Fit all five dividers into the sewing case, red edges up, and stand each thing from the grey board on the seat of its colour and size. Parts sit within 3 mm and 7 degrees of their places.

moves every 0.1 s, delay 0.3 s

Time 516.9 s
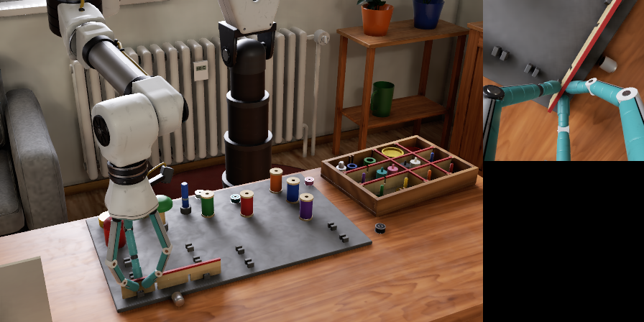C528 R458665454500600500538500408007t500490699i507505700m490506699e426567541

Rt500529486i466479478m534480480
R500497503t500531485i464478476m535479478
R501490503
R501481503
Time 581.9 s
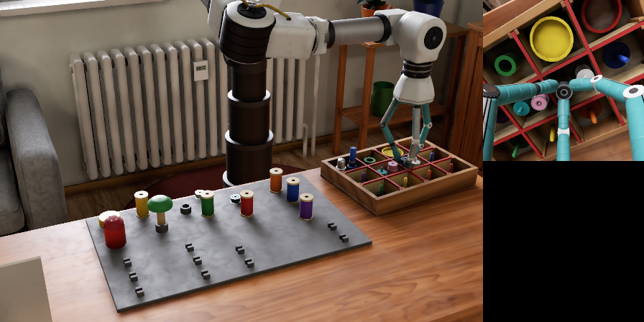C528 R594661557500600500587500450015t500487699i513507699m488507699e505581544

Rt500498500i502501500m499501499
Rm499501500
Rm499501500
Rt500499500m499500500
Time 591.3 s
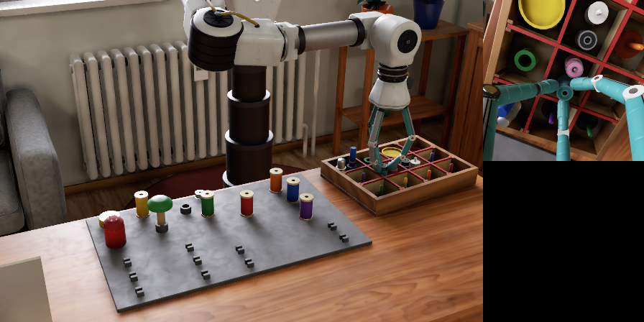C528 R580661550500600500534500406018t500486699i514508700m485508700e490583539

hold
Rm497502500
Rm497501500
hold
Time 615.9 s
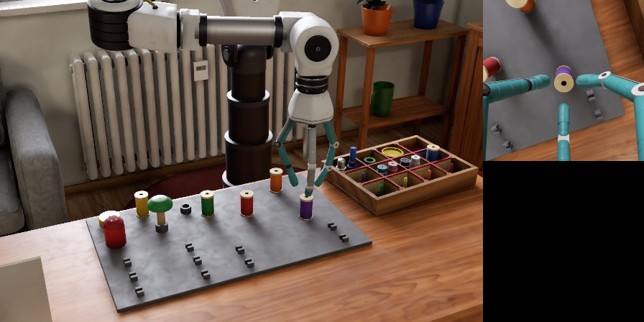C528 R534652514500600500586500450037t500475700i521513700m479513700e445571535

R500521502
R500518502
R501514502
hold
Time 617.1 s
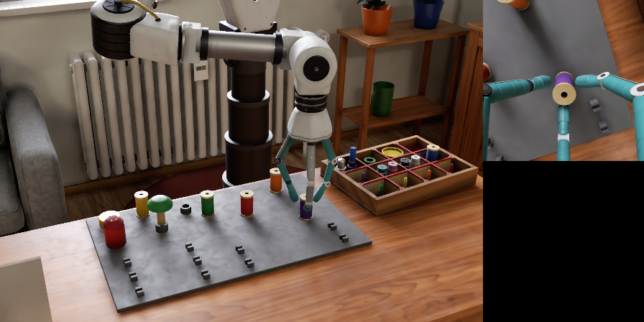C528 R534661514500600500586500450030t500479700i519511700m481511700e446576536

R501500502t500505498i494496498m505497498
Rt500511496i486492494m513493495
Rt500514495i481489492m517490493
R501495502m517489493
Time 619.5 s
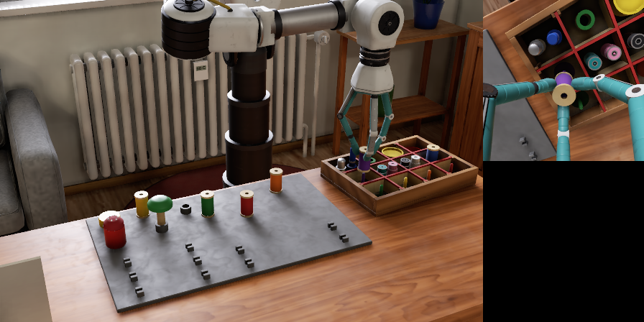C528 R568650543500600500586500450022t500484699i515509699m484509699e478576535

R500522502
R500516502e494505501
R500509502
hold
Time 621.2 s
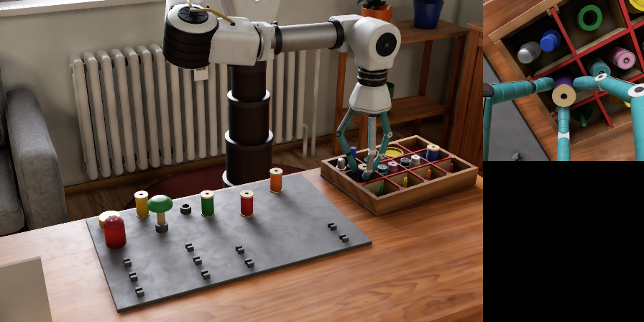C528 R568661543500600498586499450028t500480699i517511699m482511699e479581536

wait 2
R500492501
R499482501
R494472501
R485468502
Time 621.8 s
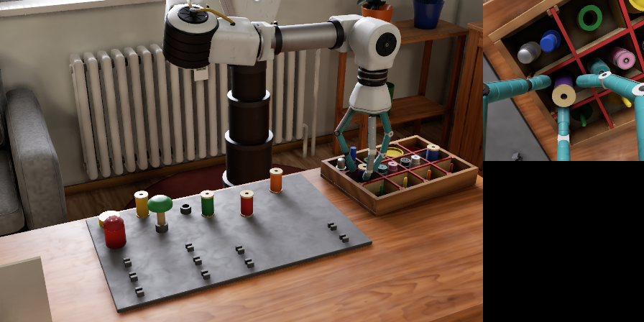C528 R568661543500600498586499450037t500475699i521513699m478513700e479581536

R469472500
R453480500
R441490498
R437495498501500501500e430492502
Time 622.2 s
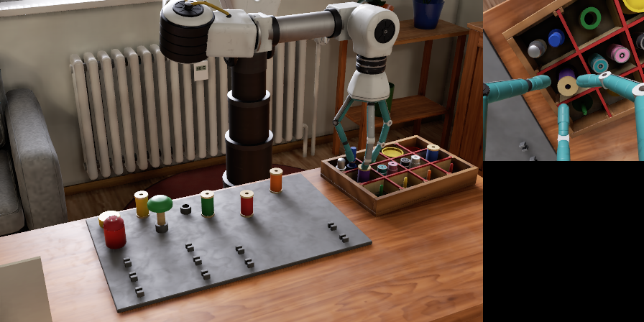C528 R567654543500600498586499450037t500475699i521513699m478513700e476577535

R436499499e429491506
R438501499502500501500
R442505499
R448509499
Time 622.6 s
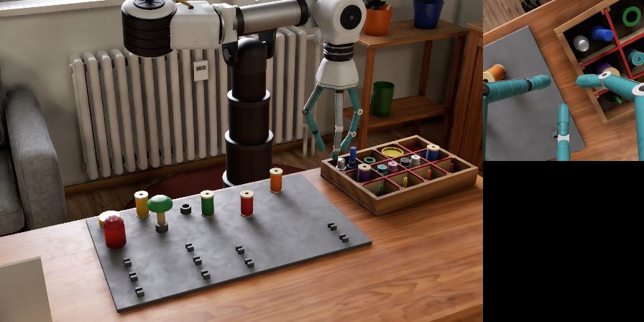C528 R550647542501600498586498450037t500475699i521513699m478513700e457574534

R462514500
R477515501
R490512501
hold
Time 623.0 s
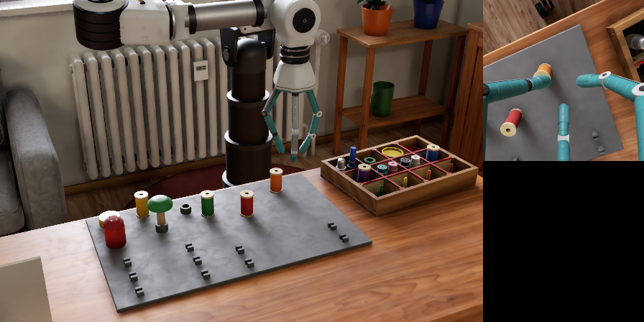C528 R528648541501600499586499450037t500475699i521513699m478513700e436572538

hold
hold
R501507502
R502513502
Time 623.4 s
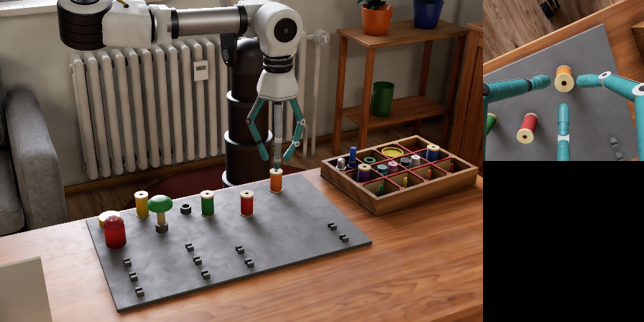C528 R520652541500600500586500450037t500475699i521513699m478513700e430572541

R501519503
R501520503
R500518502
R501514502
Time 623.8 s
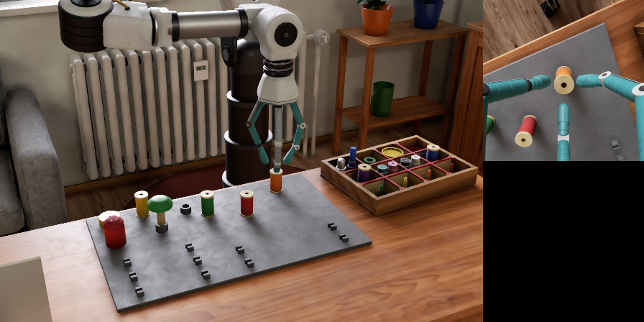C528 R520655541500600500586500450037t500475699i521513699m478513700e430573541

R501509501
hold
hold
hold
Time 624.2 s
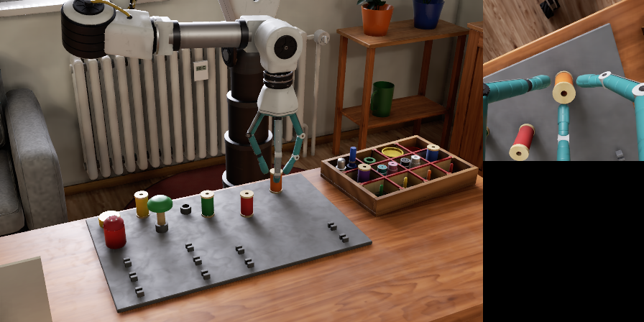C528 R520660541500600500586500450037t500475699i521513699m478513700e430576541

Rt500502500i498498500m503498500
Rt500507500i493496500m505497500
Rt500509500i492495500
Rt500504500i496498500m505497500
Rt500499500i501500500m501499500
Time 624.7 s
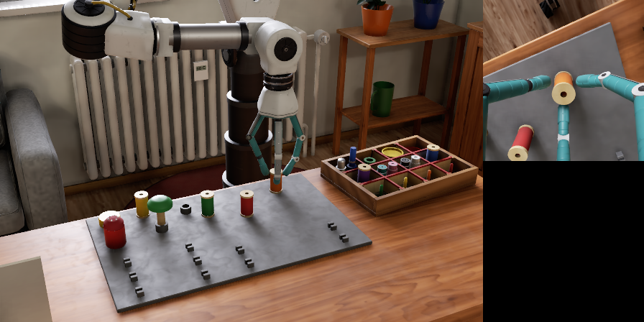C528 R520661541500600500586500450033t500477699i520512699m480512700e430577541

Rt500505498i492495497m508495497
Rt500512496i485491494m513492494
Rt500512496i484491494m514492494
R500499502
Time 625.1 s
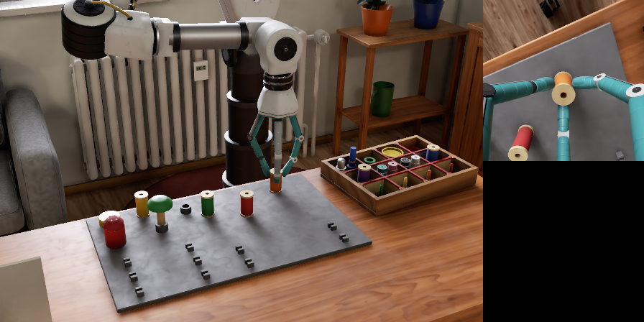C528 R520661541500600500586500450025t500481699i517509700m483510700e430577541

R501491502m513492496
R503481502
R514470503e505485494
R527464503
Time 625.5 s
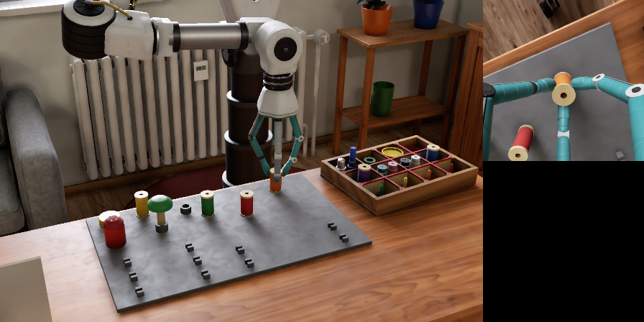C528 R520661541500600500586500450022t500483698i515508699m485509699e430577542

R543467505
R555475505
R562484506
R565490506
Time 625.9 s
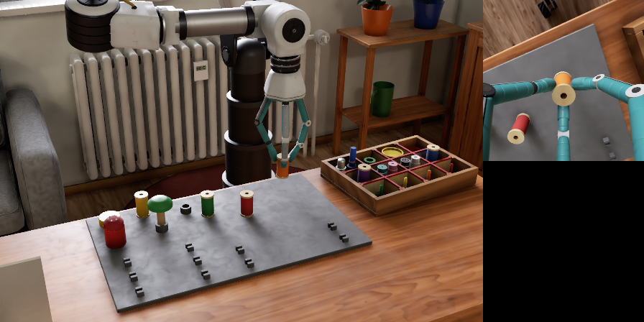C528 R525651541500600499586499450022t500483698i515509699m484509699e434573539

R565493507
R566495506e555500498
R565496506e555499501
R565496506e554498504
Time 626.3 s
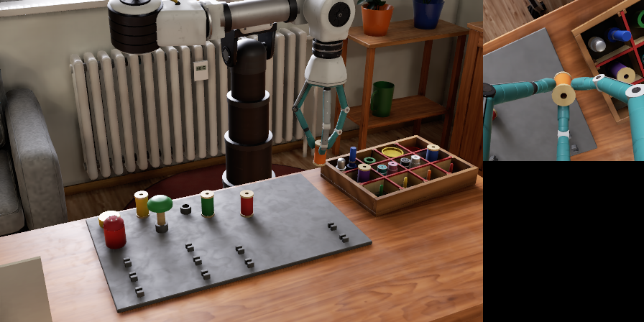C528 R547645543499600500586500450022t500483698i515509699m484509699e455572534

R565496506
R565496506
R565498506
R564500506t500512497i484490494m516491494
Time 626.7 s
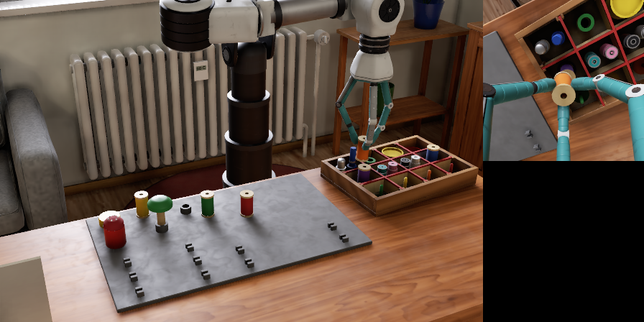C528 R570643544499600500586501450022t500483698i515509699m484509699e478572534

R560507505t500514496i482488493m518489493
R552514505t500515496i480487492m520488492
R535519504t500515495
R519520503e511506508
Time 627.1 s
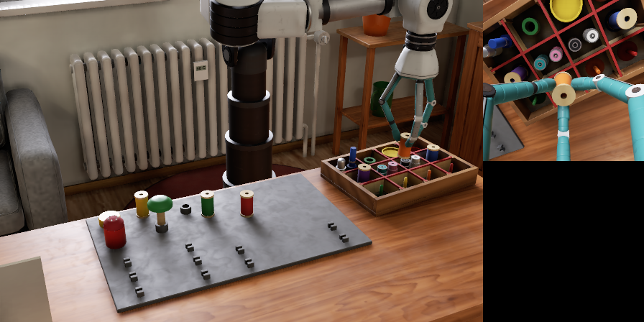C528 R593643545499600500586501450022t500483698i515509699m484509699e501571539

R507514502e501505502
Rt500510497i486491495m513492495
hold
R500501501m513491495
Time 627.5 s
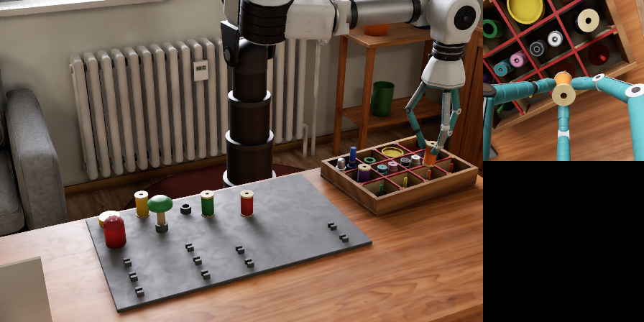C528 R605648546499600500586501450021t500483699i515508699m485509699e514573546

hold
hold
R500504502499500499500
R500508502498500498500
R500513502
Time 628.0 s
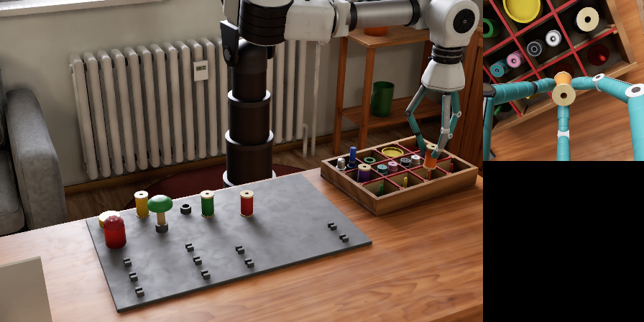C528 R605650546500600500586500450022t500483699i515508699m484509699e514573546

R500517502
R501520502
R501521502
R500518502
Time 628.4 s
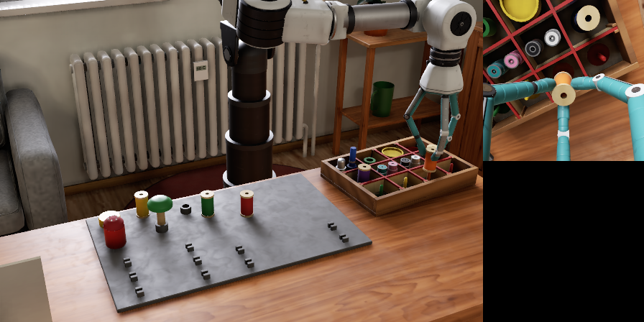C528 R605652546501600498586498450022t500483699i515508699m484509699e513575546

R500514501
R500508501
hold
hold
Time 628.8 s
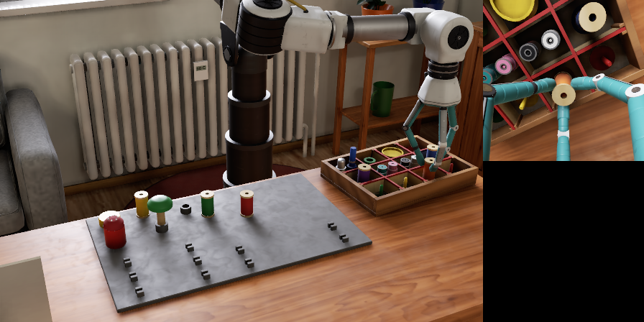C528 R605659546501600498586498450022t500483699i515508699m484509699e513578547

R500502502t500508498i489494496m510494496
Rt500503499i496498499m503498499
Rt500499500i501500500m499500500
Rt500499500i501500500m499500500
Rt500498500i502501500m499501500
Rt500498500i502501500m498501500
Rt500496500i504502500m496502500
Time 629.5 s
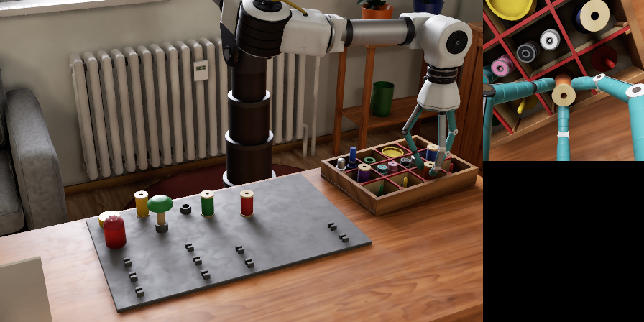C528 R605661546502600498586497450023t500482699i516509699m484510699e513579548

Rt500496500i504502500
hold
Rt500498501i501501500
hold
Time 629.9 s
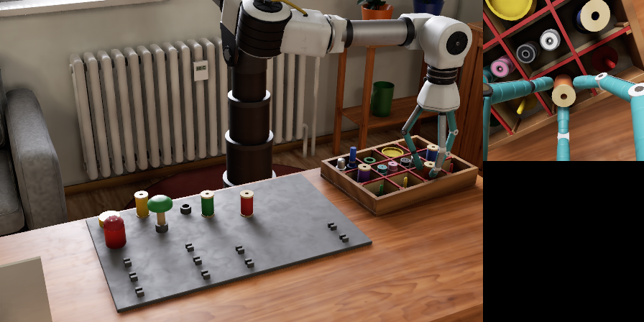C528 R605661546502600498586498450029t500480699i518510699m481511699e513580548

hold
R500491502
R499482502
R494472500
R486468497e481484485
R470471492e466486479
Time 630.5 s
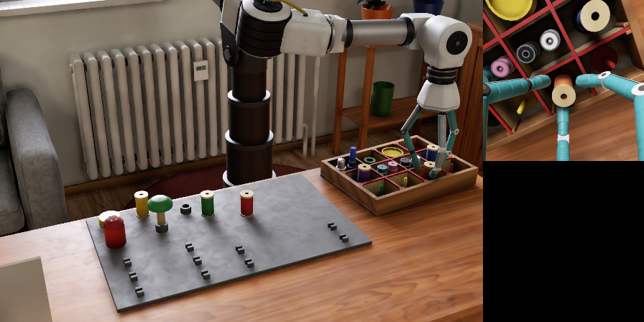C528 R605661546502600498586498450036t500475700i521512699m479512699e513579548

R454480488e451491475
R443490485e442498476
R439496484501500501500e437500479
R439499484e437500483
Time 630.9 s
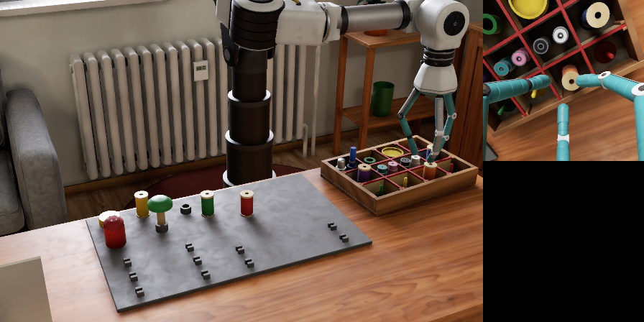C528 R601650544502600498586497450036t500475700i521512699m479512699e508574543

R439500484
R439501485
R439500485
R439500484
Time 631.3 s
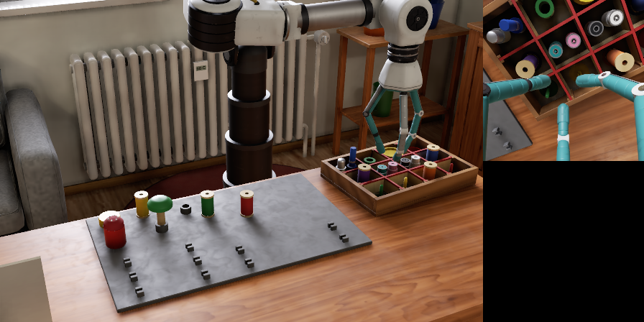C528 R580647538502600498586497450036t500475700i521512699m479512699e487573536

R440500484501500502500
R439501484e437494504
R440501484e438492507
R439500484e439490510
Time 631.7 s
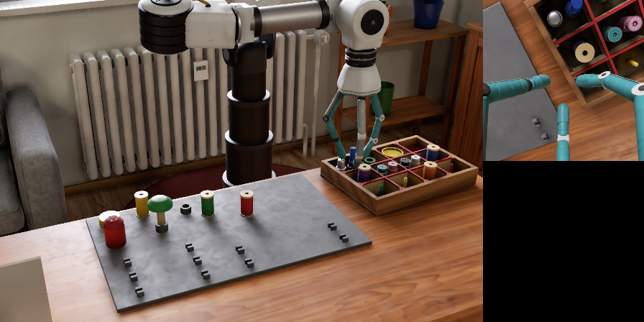C528 R558647532502600498586497450036t500475700i521512699m479512699e465573533

R439500484
R439500484
R440501485
R443505486
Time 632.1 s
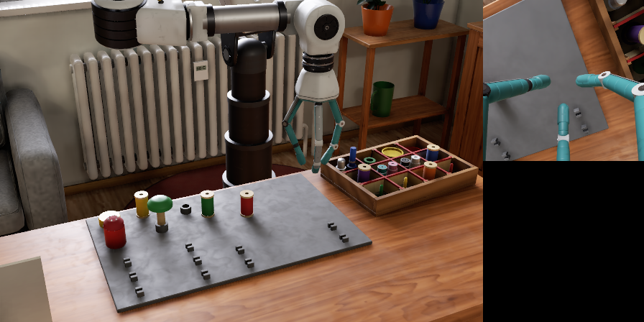C528 R536647526501600499586499450036t500475700i521512699m479512699e445570535

R450509487
R464513491501500501500
R478515495
R491511498
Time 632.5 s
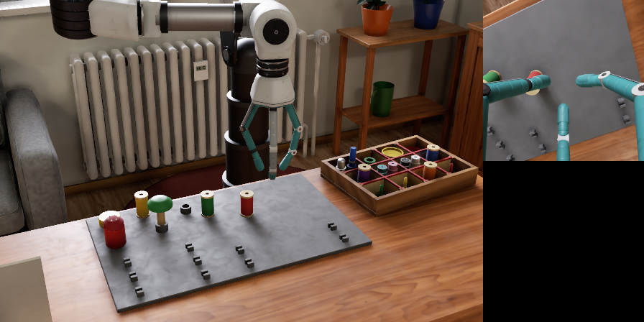C528 R514647520501600499586499450036t500475700i521512699m479512699e425567542

R497506501
hold
hold
hold
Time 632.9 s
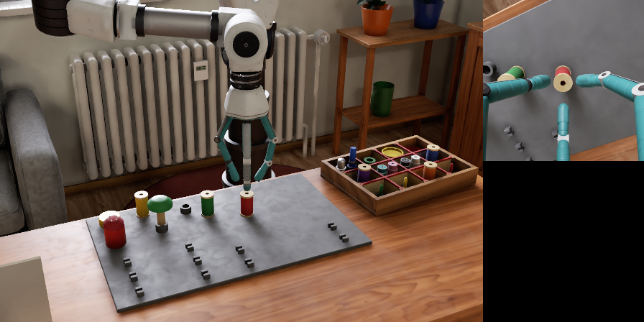C528 R503652517500600500586500450036t500475700i521512699m479512699e417567546

hold
hold
hold
R502500502
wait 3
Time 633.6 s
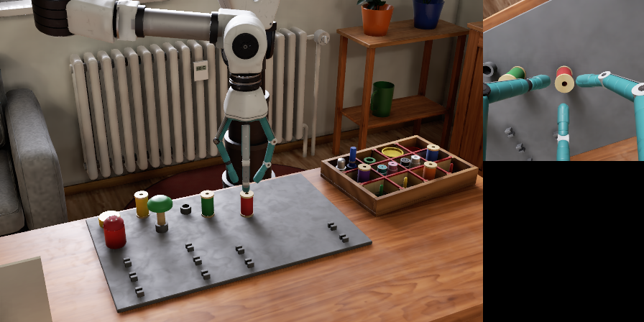C528 R503652518500600500586500450036t500475700i521512699m479512699e417567546

R501506502
R501513501
R500519502
R500520501
R500518502
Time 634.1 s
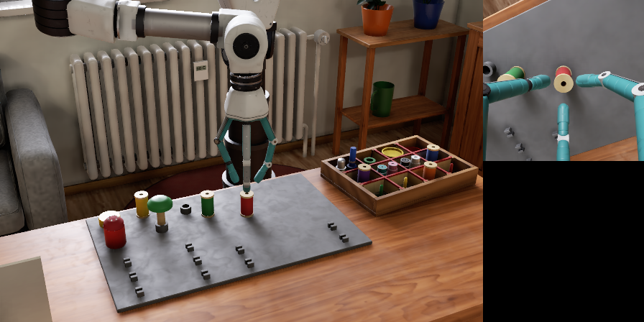C528 R504653517500600500586500450036t500475700i521512699m479512699e417567546

R501514502
R501509502
hold
hold
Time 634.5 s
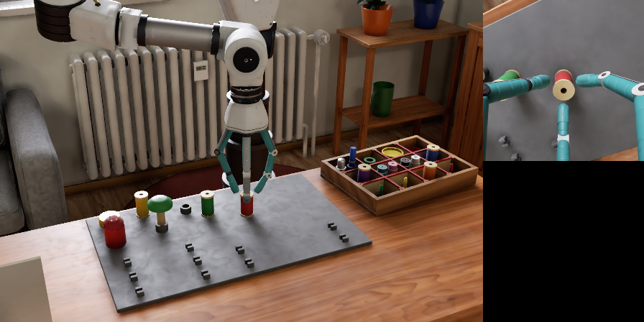C528 R503659517500600500586500450036t500475700i521512699m479512699e418570546

hold
Rt500503500i498499500m502499500
Rt500506500i493496500m507496500
Rt500506500i496498500m504498500
Rt500506500i496498500m504498500
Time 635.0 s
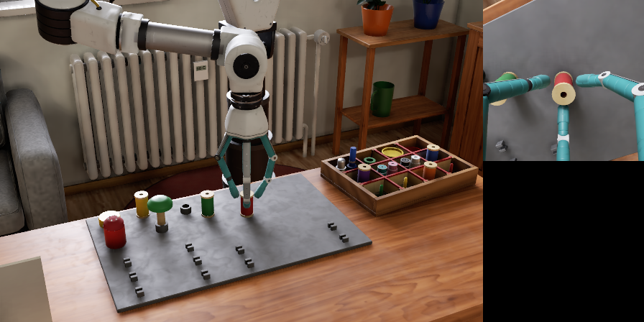C528 R504661517500600500586500450036t500475700i521512699m479512699e418571546

Rt500503499i497498499m503498499
Rt500508497i488493496m511493496
Rt500514495i481489493m519489493
Rt500516494i479488491m521488491
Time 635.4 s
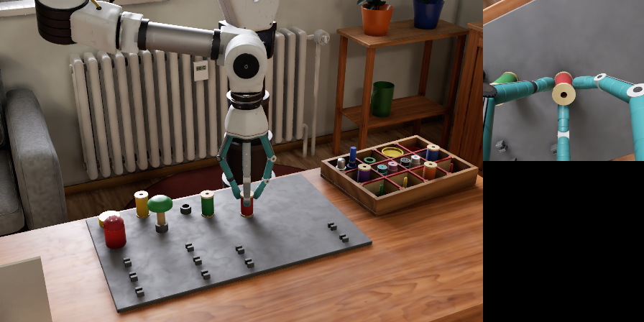C528 R504661517500600500586500450025t500482700i517510700m483510700e418571546

R501498502
R501491502t500514495m520488492e499493499
R503481503
R514470506i480488492
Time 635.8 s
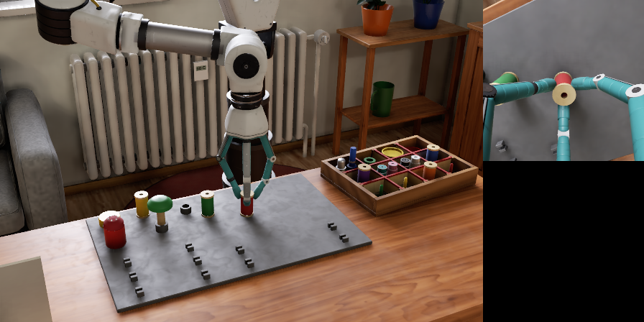C528 R504661517500600500586500450021t500483699i515509699m485509699e418571546

R527465511
R543468515
R554477519
R560486521
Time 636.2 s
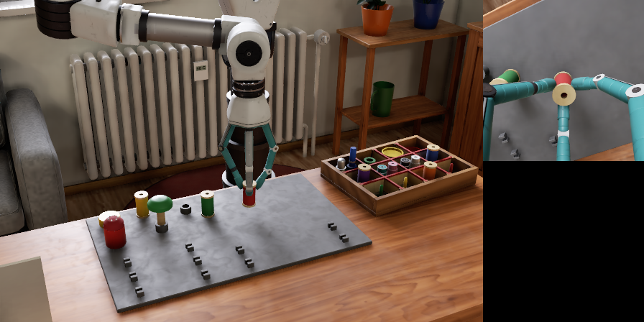C528 R506654518500600500586500450021t500483698i515509699m485509699e418568545

R563492522
R563495522e553507486
R563497522e555503488
R563497522e554505492
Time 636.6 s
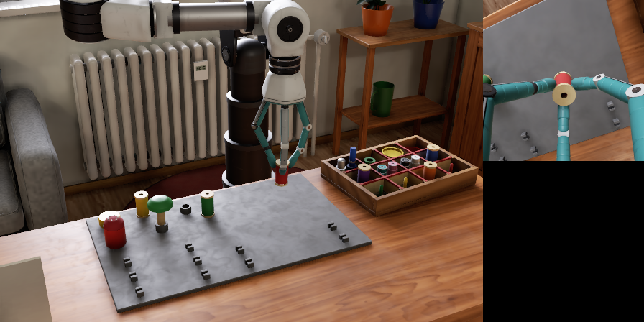C528 R524646524500600500586500450021t500483698i515509699m485509699e432568539

R563497522e555505495
R563496522e555505498
R562497522e555503501
R562497522
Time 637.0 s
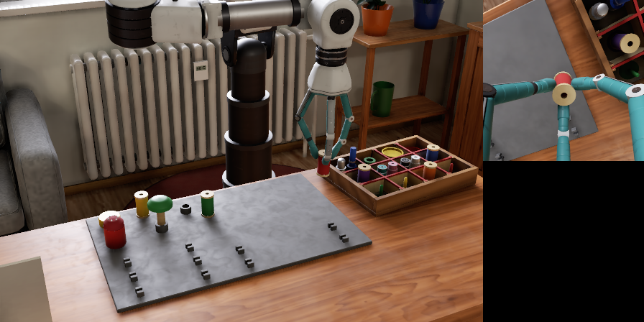C528 R547645531500600500586500450021t500483698i515509699m485509699e454570534

R563497522
R563497522
R563497522
R562497522
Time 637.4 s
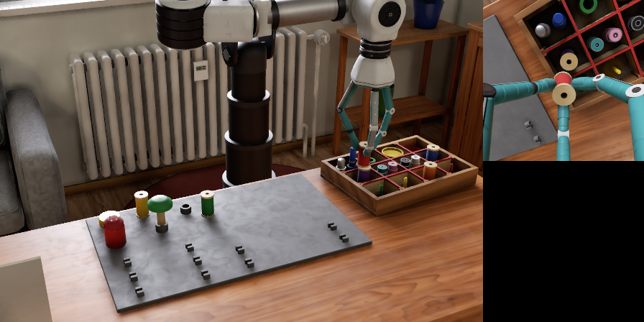C528 R569644538499600500586501450021t500483698i515509699m485509699e476571533

R562497522e554497520
R562498522e554496524
R562501521e553497528
R557508521e550502531
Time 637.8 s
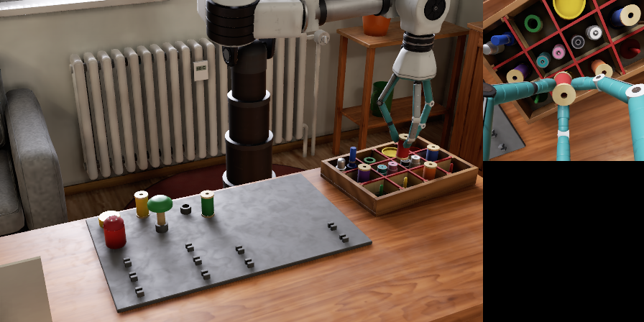C528 R591642545499600501586501450021t500483698i515509699m485509699e499571539

R550515518e543505531
R534520513
R519521507i479489492m521489492
R507515503
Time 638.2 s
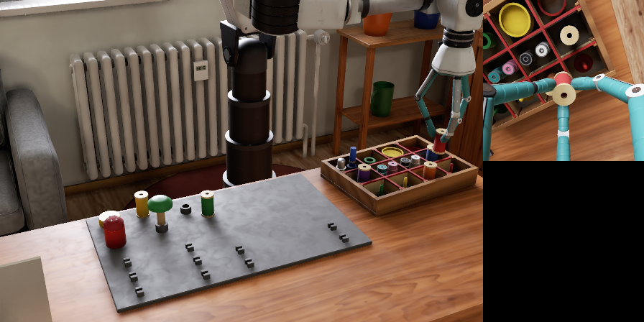C528 R613643551499600501586501450021t500483698i515509699m485509699e520569549

hold
hold
hold
hold
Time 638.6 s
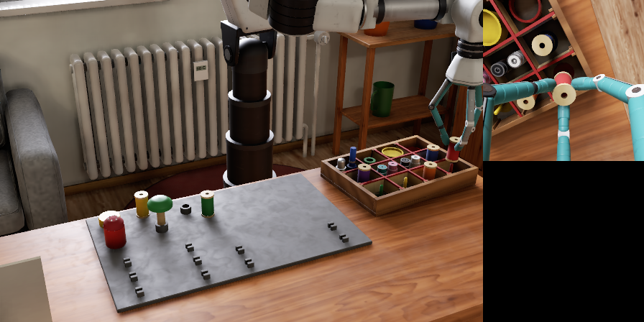C528 R620649554499600500586501450021t500484698i515509699m485509699e529572557

hold
hold
R499501502t500513496i479489491m521488491
hold
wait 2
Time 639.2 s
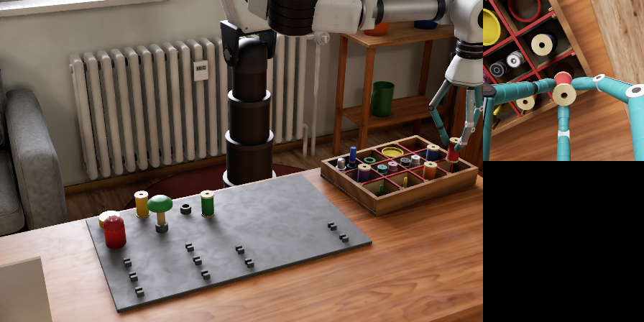C528 R620650553500600500586500450021t500484698i515509699m485509699e529572556

R500504502499500499500
R500507502498500498500
R500513502498500498500
R500517501
R500521502
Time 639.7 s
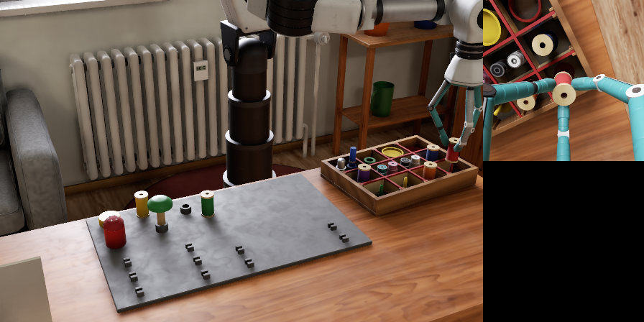C528 R620650554500600500586500450021t500483698i515509699m485509699e528572556

R501521501
R500518502
R500514502
R500508502
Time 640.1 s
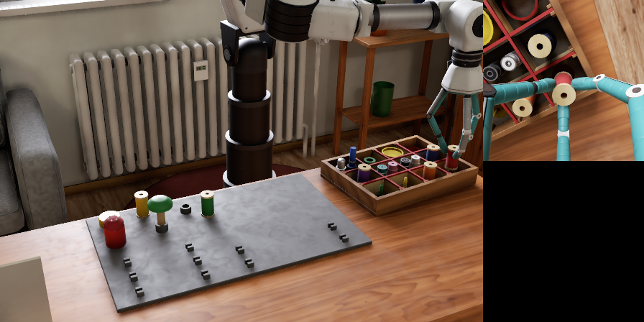C528 R620655553502600498586497450021t500483698i515509699m485509699e527575556

R500504501
hold
hold
Rt500506498i489494496m511494496
